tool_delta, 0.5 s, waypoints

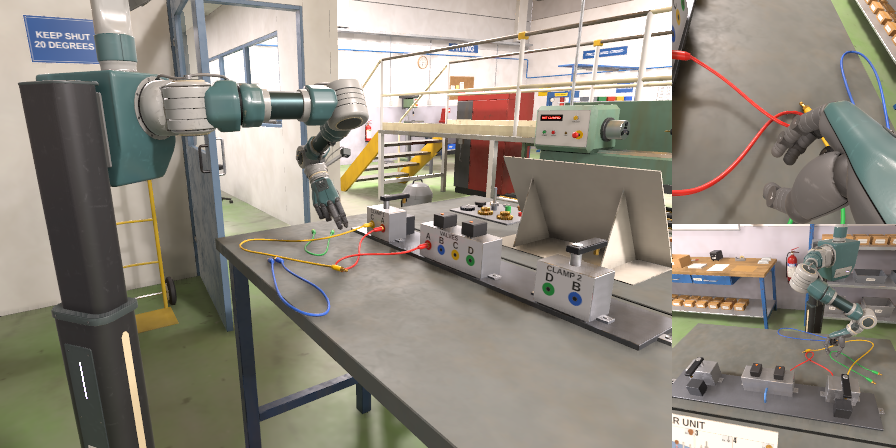R 10 321 1221, 34 94 10, 8 7 -99, 25, tips 15 27 124, 24 67 125, 6 67 125, -10 41 66, -21 40 60. Base. Camera 415, -1 26 97, 100 2 0

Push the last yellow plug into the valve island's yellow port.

R450605485479507539499t500500500i500500500m500501500r500500500l500500500 B500500500
